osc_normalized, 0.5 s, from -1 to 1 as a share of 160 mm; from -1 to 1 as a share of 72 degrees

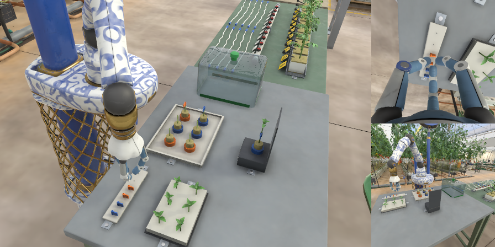R 365 -316 78, -1 1 -100, 99 -17 -1, 12, tips 0 -14 147, 12 7 146, -12 7 146. Base. Camera 726 -745 719, -32 69 -65, 90 43 3

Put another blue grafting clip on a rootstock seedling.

[-0.005, -0.388, -0.102, 0.003, 0.003, 0.190, 0.83, 0.000, 0.000, 0.000, 0.000, 0.000, 0.000, 0.000, 0.000, 0.000, 0.000, 0.000, 0.000]
